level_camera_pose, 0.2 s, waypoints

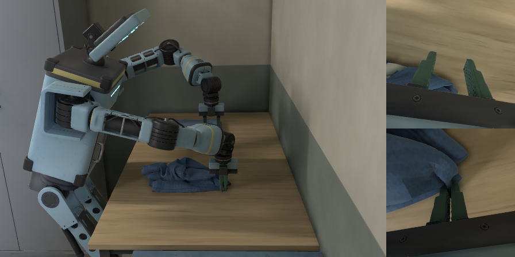R 99 815 1523, 0 100 0, 100 0 -6, 5. L 66 662 1789, 0 100 -2, 100 -1 -6, 44. Base. Camera 831, -1 34 94, 100 3 0
R525704631500600500600500494005 L516666697500600498600499494044 B500500500

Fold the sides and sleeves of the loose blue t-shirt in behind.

R524705631499600500600501494000 L517666697500600498600500494045
